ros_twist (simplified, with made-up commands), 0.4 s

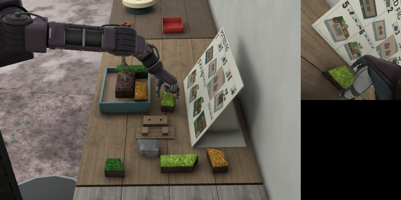R 570 -187 54, -16 -20 -97, 79 -62 -1, 43, tips 12 1 104, 13 77 105, 6 37 62, -8 34 56, -18 33 50. Base. Camera -94 -1248 957, 39 71 -59, 87 -50 -2

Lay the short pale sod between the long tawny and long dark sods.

twist: {linear: {x: 0.000, y: 0.002, z: -0.033}, angular: {x: 0.00, y: 0.00, z: 0.00}}
gripper: {position: 0.043}
thumb: {thumb_x: 0.000, thumb_y: 0.000, thumb_z: 0.000}
index: {index_x: 0.000, index_y: 0.000, index_z: 0.000}
middle: {middle_x: 0.000, middle_y: 0.000, middle_z: 0.000}
ring: {ring_x: 0.000, ring_y: 0.000, ring_z: 0.000}
little: {little_x: 0.000, little_y: 0.000, little_z: 0.000}
cmd_vel: {linear: {x: 0.000, y: 0.000}, angular: {z: 0.000}}
